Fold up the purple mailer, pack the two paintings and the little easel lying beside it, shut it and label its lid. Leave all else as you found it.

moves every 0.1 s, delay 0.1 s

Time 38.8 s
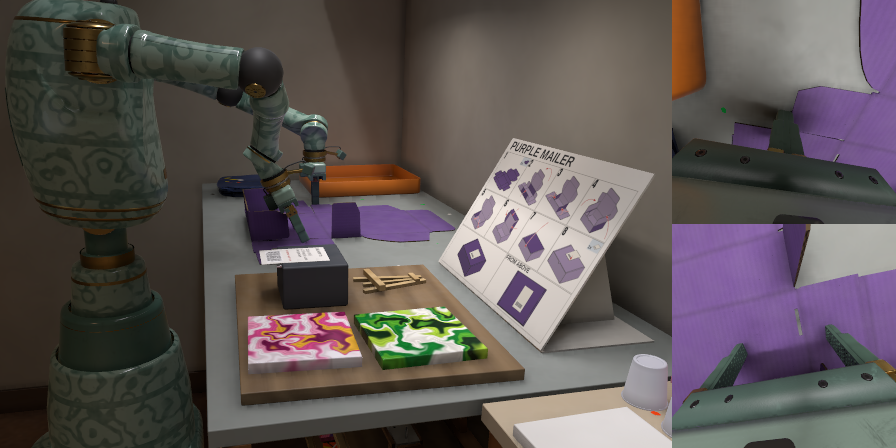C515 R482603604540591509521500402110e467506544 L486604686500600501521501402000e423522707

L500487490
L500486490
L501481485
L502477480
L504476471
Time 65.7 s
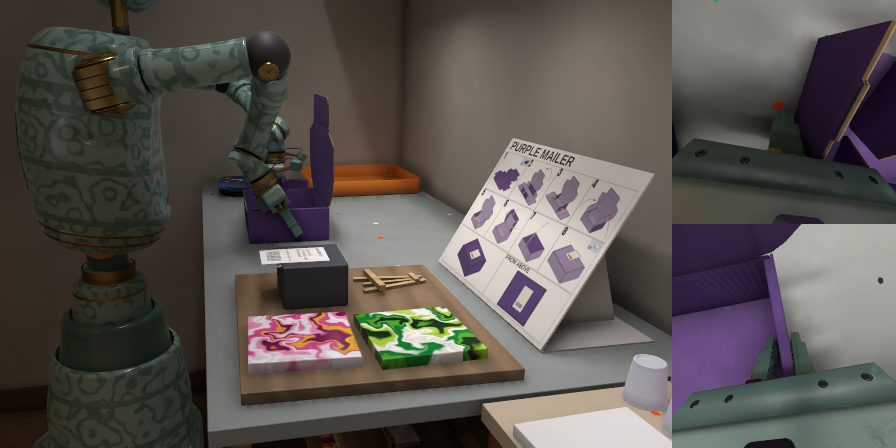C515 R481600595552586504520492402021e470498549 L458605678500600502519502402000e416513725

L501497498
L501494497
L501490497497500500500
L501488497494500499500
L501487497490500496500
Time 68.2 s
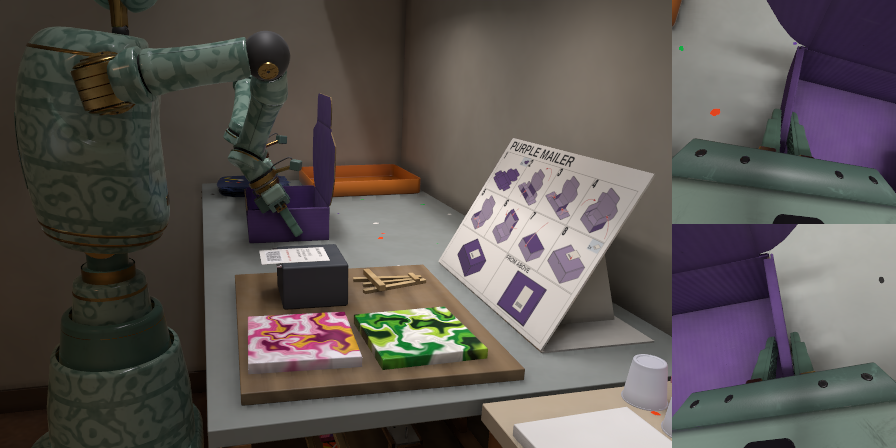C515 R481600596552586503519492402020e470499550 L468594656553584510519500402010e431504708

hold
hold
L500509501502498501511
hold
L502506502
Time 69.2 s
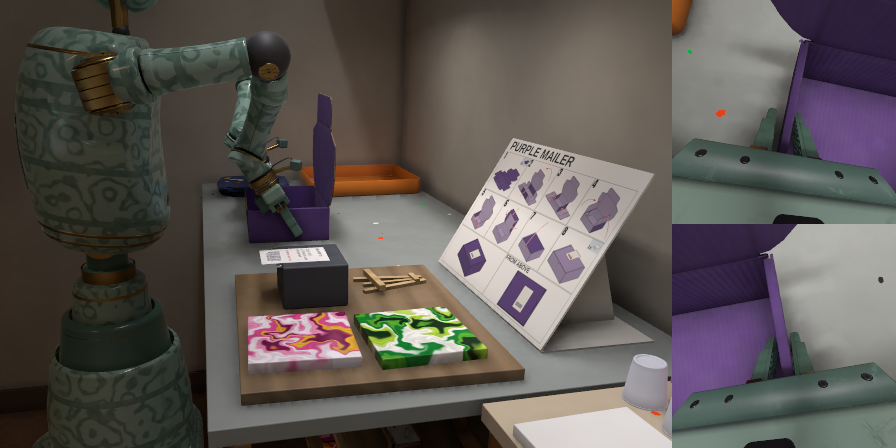C515 R481600595552585503519492402020e470498550 L468597657551584518519509402022e434504704

L499512506
L499513506e503505496
L500513505e505502492
L500512505
hold
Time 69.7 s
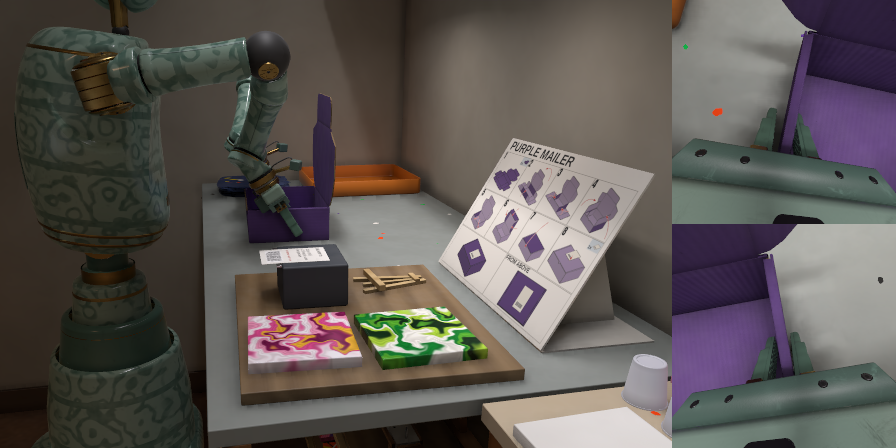C515 R481600595552585503519492402020e470499550 L468600657551584518520509402022e435505702

hold
hold
L501511504
L501513503e506505490
L501513503
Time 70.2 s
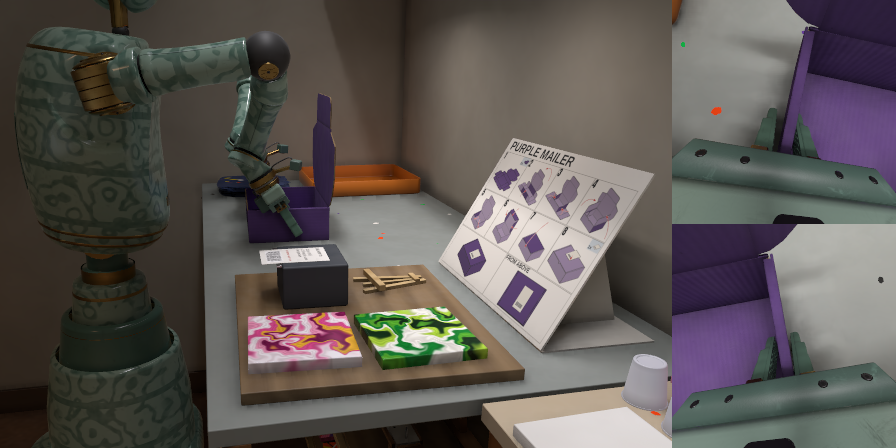C515 R481600595552585503519492402020e470499550 L467601657550585518520509402021e436505702

hold
hold
hold
hold
hold
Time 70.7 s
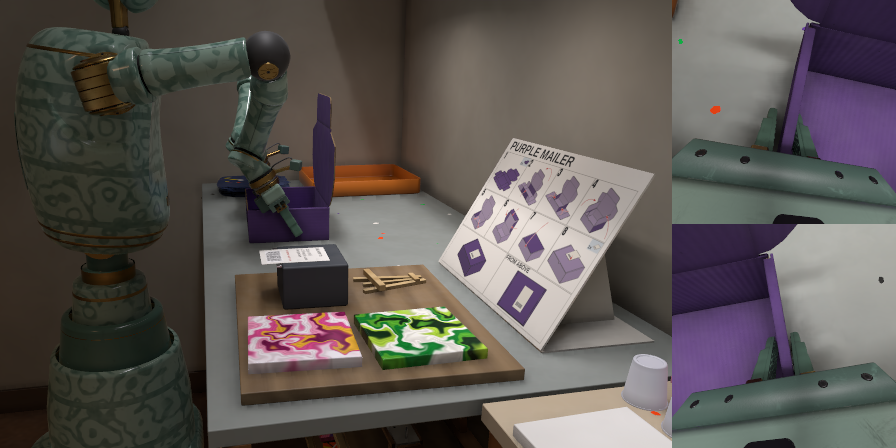C515 R481600596552586503519492402020e470499550 L467601657548586517519509402021e436505701

R503501502505500498500 L503504500498499496500e501503498
R503498504509500499488 L503499497494499495487e499496501
R503497503507500499500 L503498498
L503500500500499497500
hold
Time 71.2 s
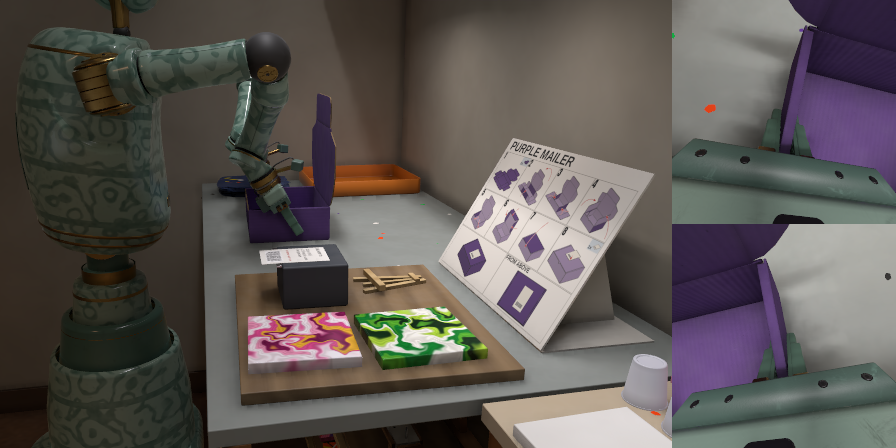C515 R482599596551585509518500402009e470499545 L468600656550586512520502402011e435503703

L502500500501500498496
R500500503501498499497 L502500500502500498504
R500499503 L502500500
R499493503 L502494500
R499486503501499499500 L501486500
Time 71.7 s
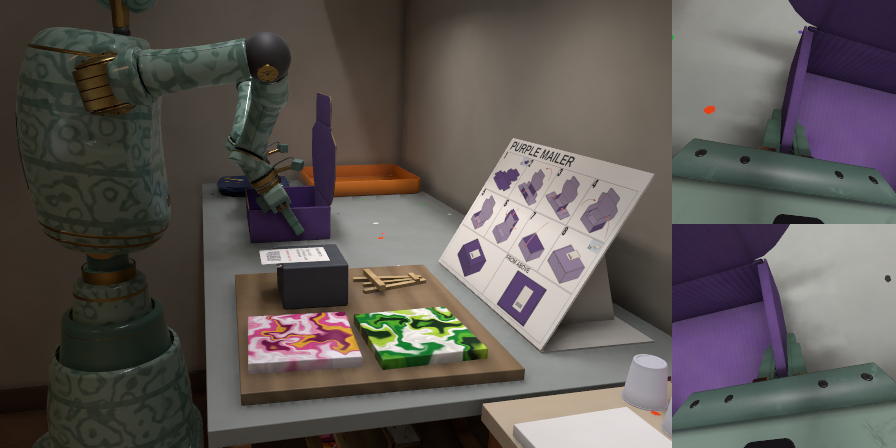C515 R482599596552585509519500402009e470499545 L468600656551585511520501402010e435503703

R498482503 L500483499
R498482502 L500484499
R498488502 L501490499501499500500
R498495503
hold
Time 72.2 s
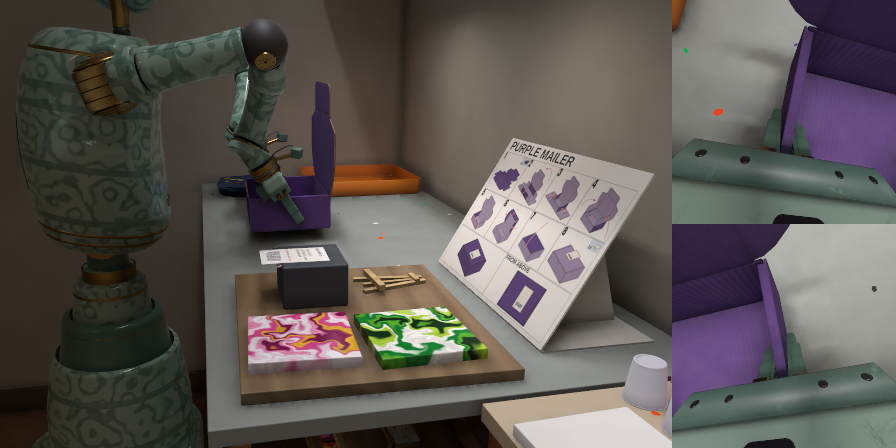C515 R482592596553585510518500402009e469493544 L468593656552585511520501402010e433497704

hold
hold
B498495500
B496487501
L500499498 B493478501
B490470501
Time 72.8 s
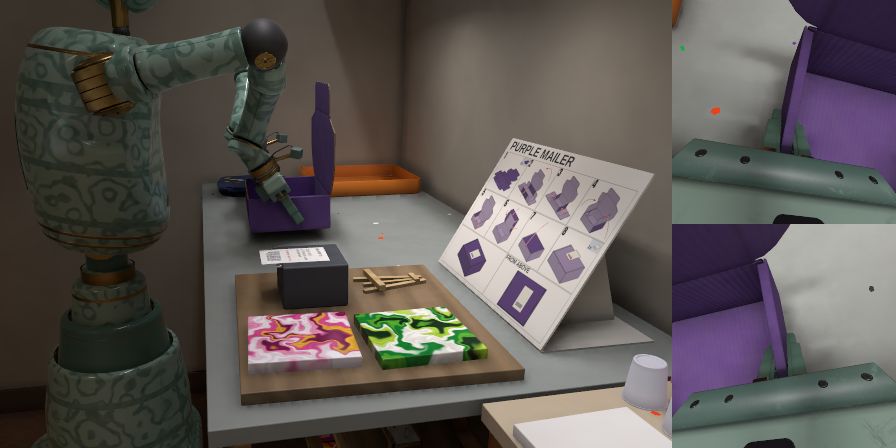C515 R482592594553585509518499402009e469493541 L468593654552585511520501402010e433498702

B488463501
B486457501
B485454501
B484452501
B484453501
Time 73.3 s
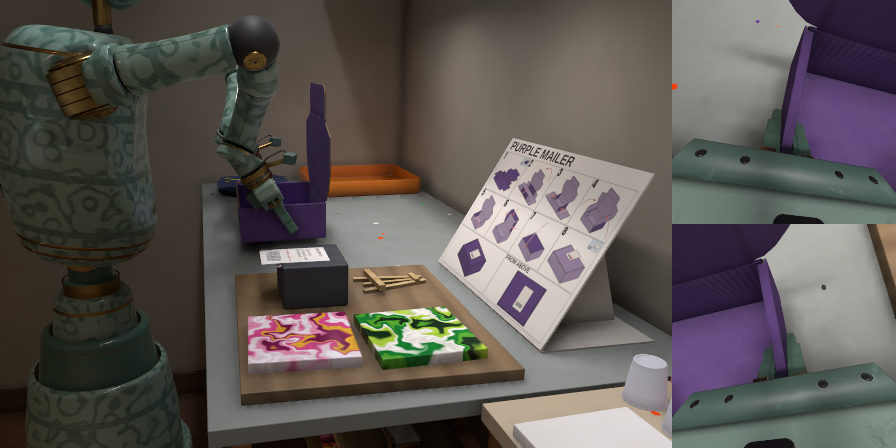C515 R480592572552585510519500402009e467493520 L465593632552585511520501402010e430497680

B485455502
B487459501
B489465501
B491473501
B494482500
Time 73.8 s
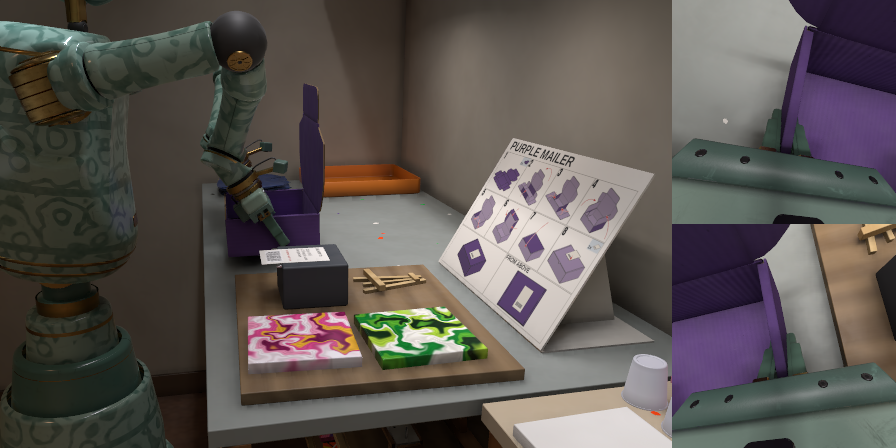C515 R477592550552585510519500402009e465493496 L463593610552585512520501402010e427497656

B497491500
hold
hold
R498498503
hold
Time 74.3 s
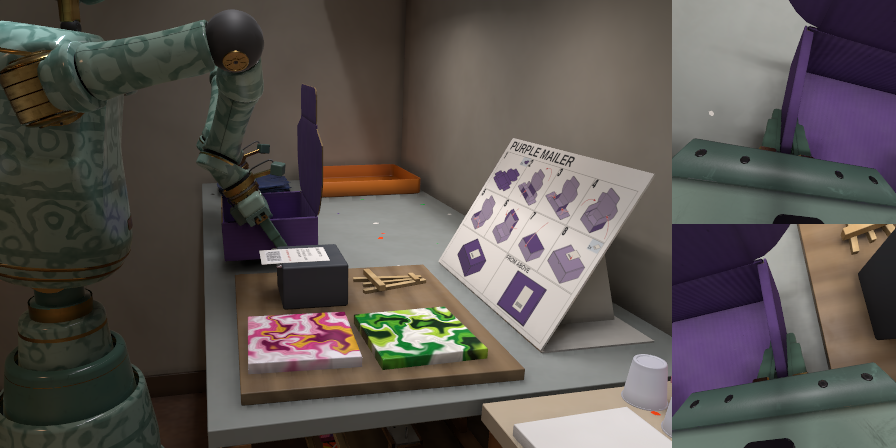C515 R477592543552585510519500402009e464493491 L462593604552585512521501402010e426497651

hold
hold
R508498504 L510500501
R520498505 L521499502502498500500
R533498507501498500500 L533499503
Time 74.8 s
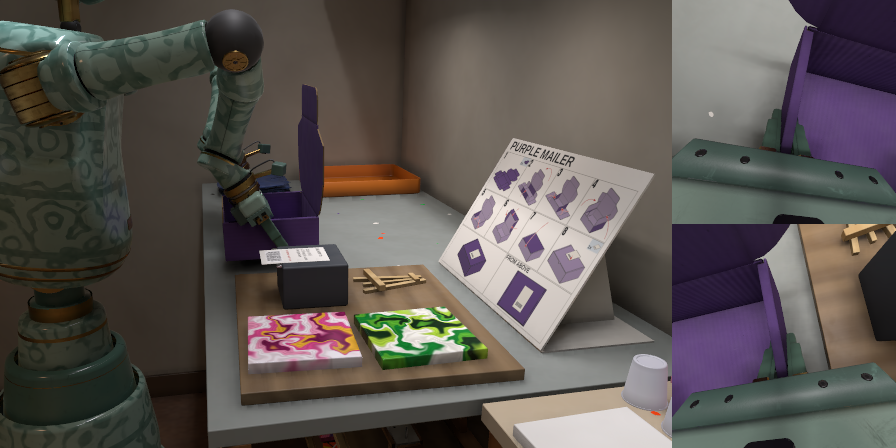C515 R477592543552585510519500402009e464493491 L463593604552585512521501402010e427498651

R541498508501497500500e502511487 L541500505
R540501508e503516489 L540503505501498500500
R533505507e502512499 L534507504
R520508505e502511504 L521509502502498499500
R506511504 L508512501
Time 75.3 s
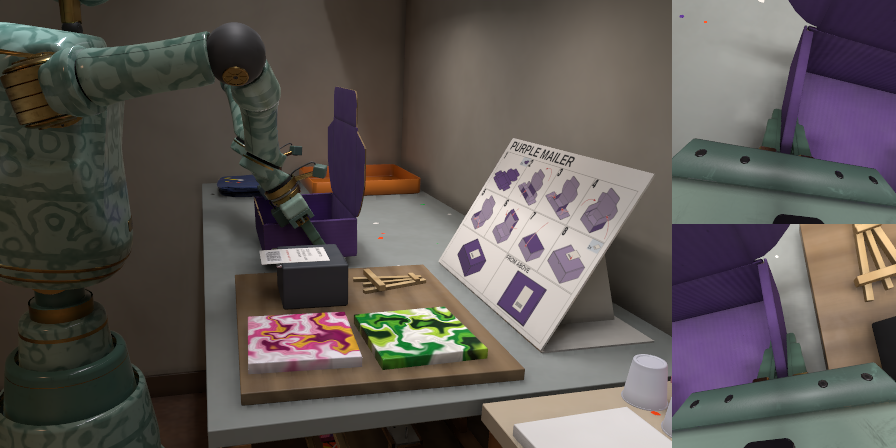C515 R499594546552585512521500402009e465499487 L483595606551585512522501402010e429501649

R500511503 L502513500
R499508503500498500511e501511499 L502510500502499500510
R498505502 L500506500
R498503501500499500500 L499504500
R499504499496499498500 L499505503506499501500
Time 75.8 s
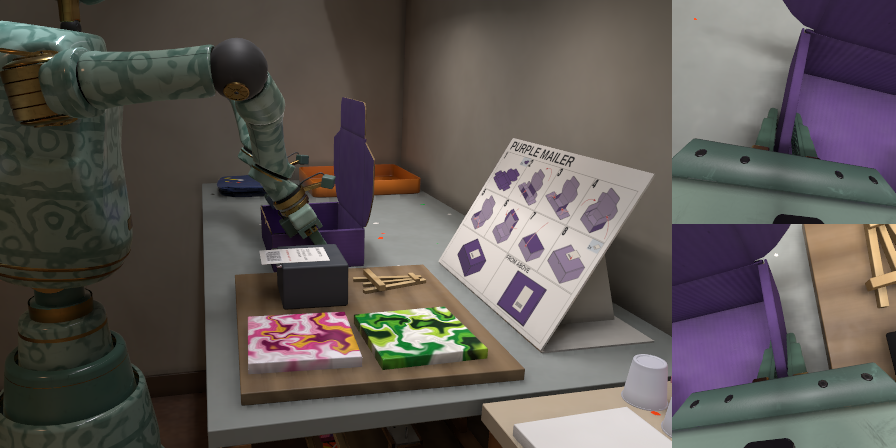C515 R501599547551585511522500402009e466504487 L485600606551585513523502403020e430505647

R500505496492499497500 L499506507509499501500
R500505496 L499506506507499500500
R500504498498500499500
hold
hold
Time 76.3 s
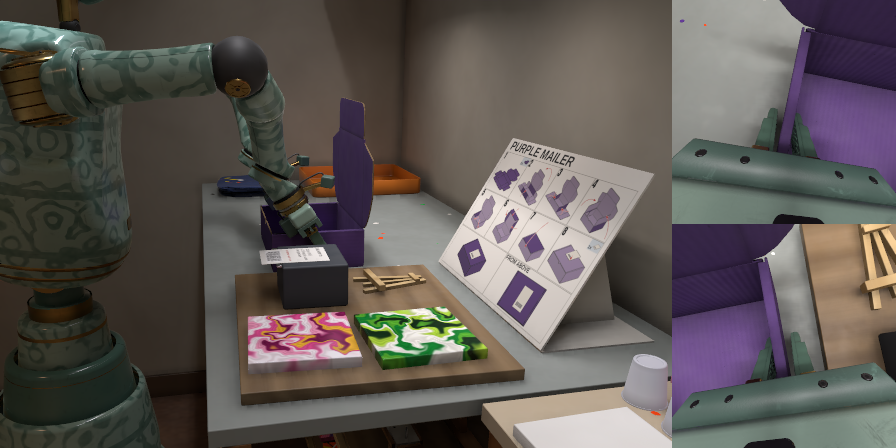C515 R501600546552585505523493403020e466503491 L484601608549585521523510403020e432504643

hold
hold
R500508500 L500510502
R499511501 L500514502
R499512500 L500514502
L500514502
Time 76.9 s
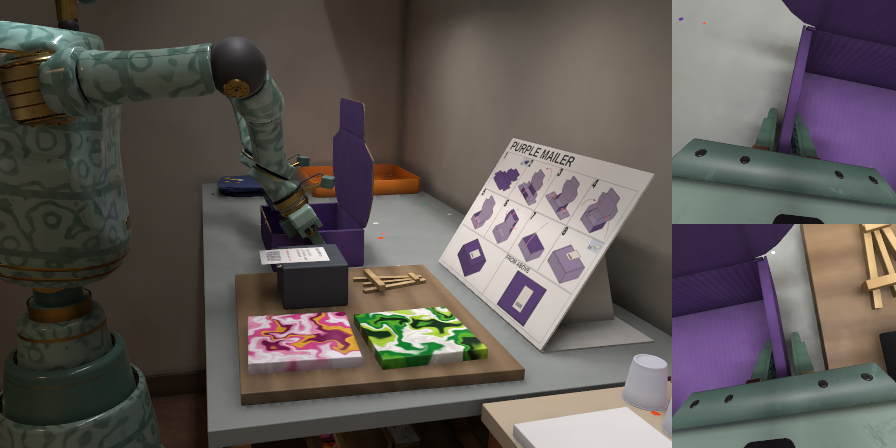C515 R501600546552585506523493403020e466504491 L484601607548585521523510403020e432504643

hold
hold
R501507500499500496510 L501509503502500497510
R501503500 L501506503
R501500500 L502502503
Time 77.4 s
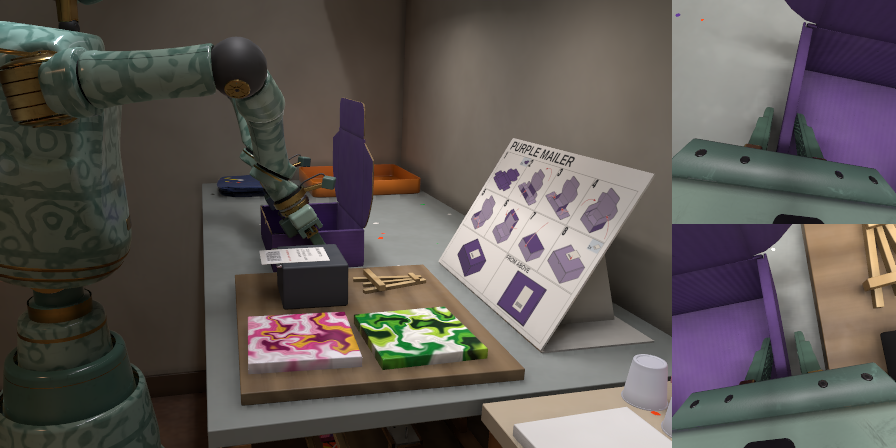C515 R500600546550586505523493403030e466504491 L484601607546586520523510403030e432504643

R501496500 L502498502
R500487501501500500500 L502489501500500499500
R500477502501500504500e498490487 L501478500498499502500
R500464502501501508500e496484481 L500463498495499507500
R500456502502501512500 L500455496493499510500e486480518
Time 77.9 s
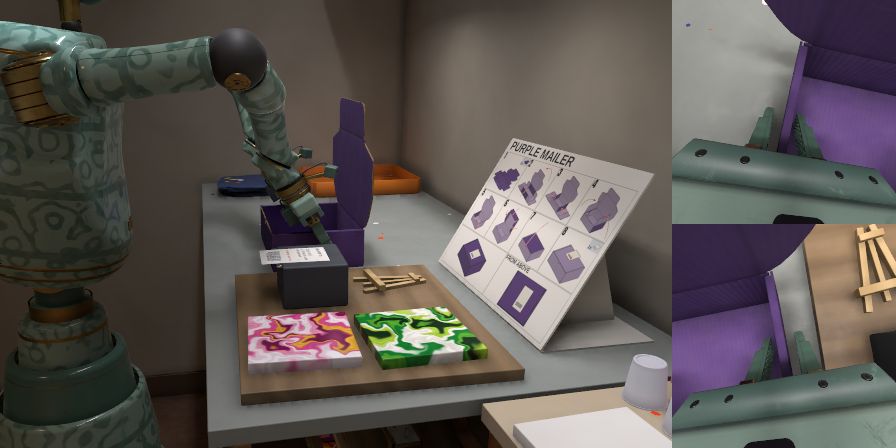C515 R500593546547588506523494403030e466500488 L484594608544588519524509403030e431500644

R499460503503500511500 L501460496493500509500
R499472503502500508500 L500472498494500507500
R500485501 L500484499
R500495500500500502500
hold
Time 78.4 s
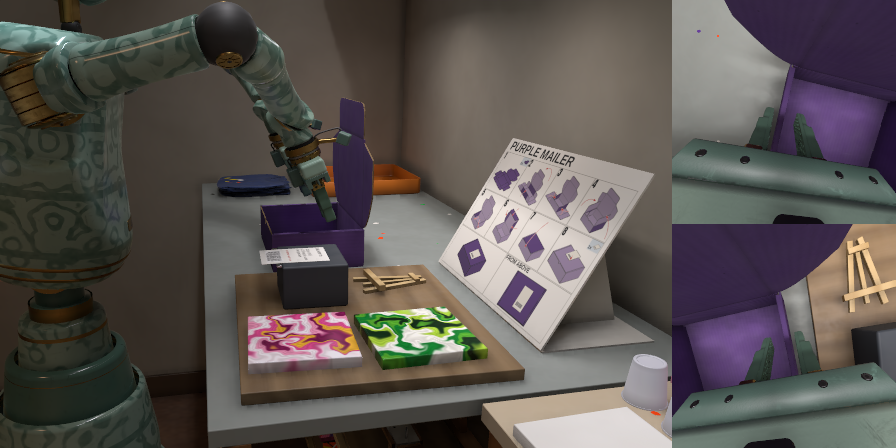C515 R500578547534594508523500403030e463492482 L485579606533594510523502403030e426492650

hold
L494492499
L486483497
L475478494
L465479492
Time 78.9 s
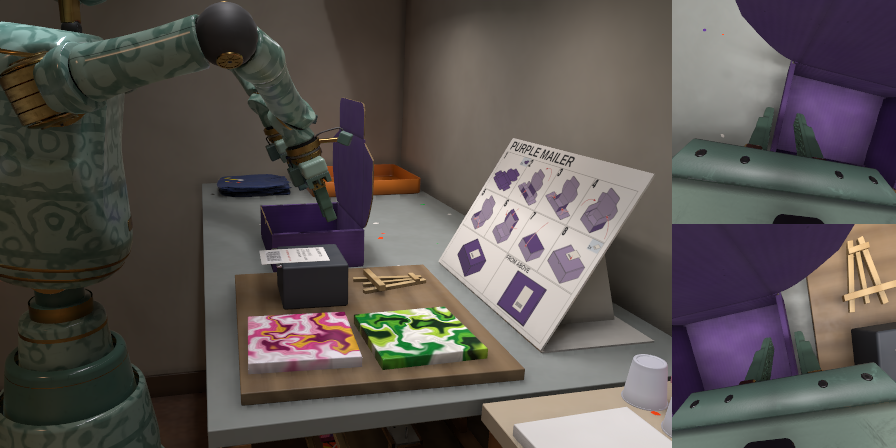C515 R500578547533594508523501403030e463492482 L481574605533594510523502403030e424489651

L456487490
L451497489
L454510489
L460520491
L471523493
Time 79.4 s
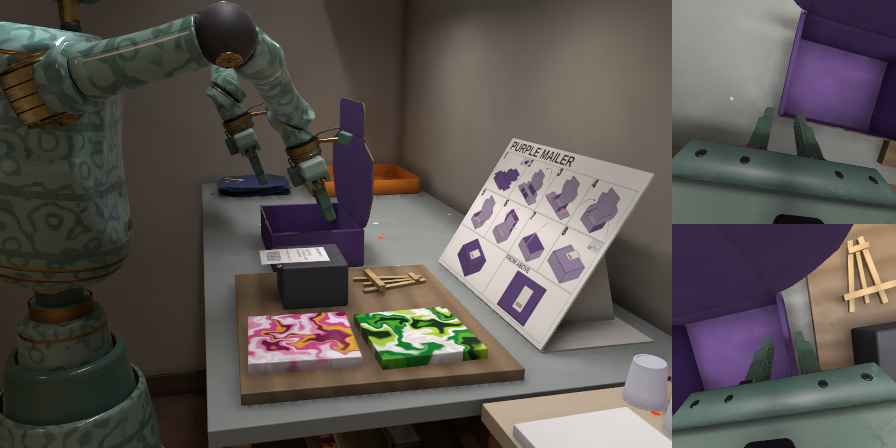C515 R500578547533594508523501403030e463492482 L458572600534593511523503403030e419482654

L481520496
L490512498
hold
hold
hold
hold
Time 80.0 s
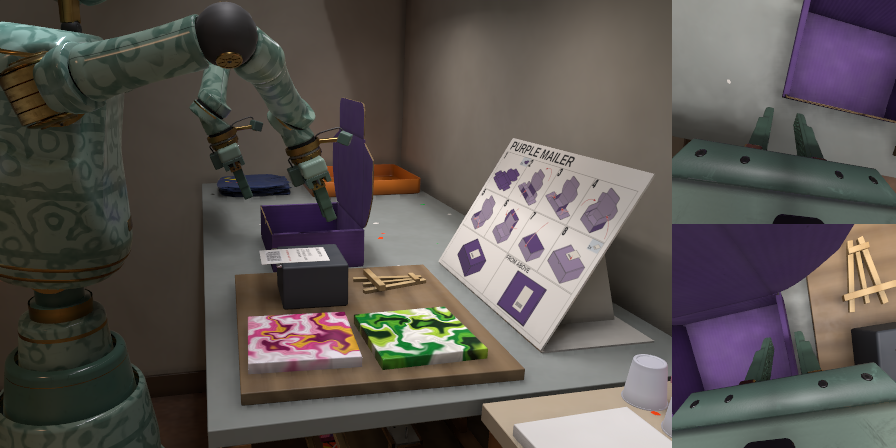C515 R500578547533594508523501403030e463492482 L451579599533594511523503403030e422487653

hold
hold
R499499499
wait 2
R499500500
hold
B501498500
B503493499
